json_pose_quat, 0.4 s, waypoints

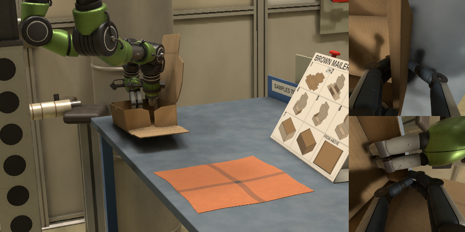R 405 200 81, 22 79 -57, 14 55 82, 0, tips 0 4 142, 12 9 148, -12 10 148. L 351 218 21, -3 -31 -95, 10 95 -31, 5, tips 0 9 142, 12 -14 145, -12 -13 144. Base. Camera -243 -1759 536, 34 91 -25, 93 -36 -4
{"right": {"position": [0.405, 0.200, 0.081], "rotation": [0.064, 0.115, 0.879, 0.458], "gripper": 0.000, "thumb": [0.000, 0.004, 0.142], "index": [0.012, 0.009, 0.148], "middle": [-0.012, 0.010, 0.148]}, "left": {"position": [0.351, 0.218, 0.021], "rotation": [0.006, -0.053, -0.986, 0.155], "gripper": 0.005, "thumb": [0.000, 0.009, 0.142], "index": [0.012, -0.014, 0.145], "middle": [-0.012, -0.013, 0.144]}, "base": [0.000, 0.000, 0.000]}

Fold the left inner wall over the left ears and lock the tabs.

{"right": {"position": [0.404, 0.198, 0.068], "rotation": [0.061, 0.118, 0.883, 0.450], "thumb": [0.000, 0.001, 0.143], "index": [0.012, 0.001, 0.145], "middle": [-0.012, 0.000, 0.144]}, "left": {"position": [0.351, 0.218, 0.020], "rotation": [0.007, -0.054, -0.986, 0.157], "gripper": 0.000, "thumb": [0.000, -0.004, 0.137], "index": [0.012, 0.003, 0.137], "middle": [-0.012, 0.003, 0.137]}}
